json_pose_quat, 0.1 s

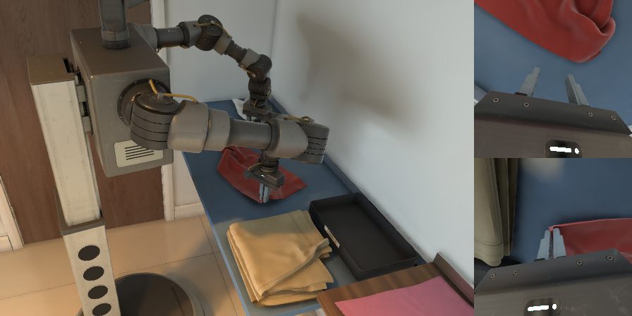R 468 -113 51, -1 0 -100, -39 92 0, 4. L 622 251 92, 0 0 -100, -61 79 1, 51. Base. Camera -119 -1008 924, 39 74 -56, 90 -43 5
{"right": {"position": [0.468, -0.113, 0.051], "rotation": [0.003, 0.199, -0.980, 0.000], "gripper": 0.004}, "left": {"position": [0.622, 0.251, 0.092], "rotation": [0.001, 0.325, -0.946, -0.002], "gripper": 0.051}, "base": [0.000, 0.000, 0.000]}

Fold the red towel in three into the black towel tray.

{"right": {"position": [0.472, -0.093, 0.052], "rotation": [-0.002, 0.220, -0.976, 0.000], "gripper": 0.000}, "left": {"position": [0.622, 0.250, 0.092], "rotation": [0.001, 0.324, -0.946, -0.002]}, "base": [0.000, 0.000, -0.033]}
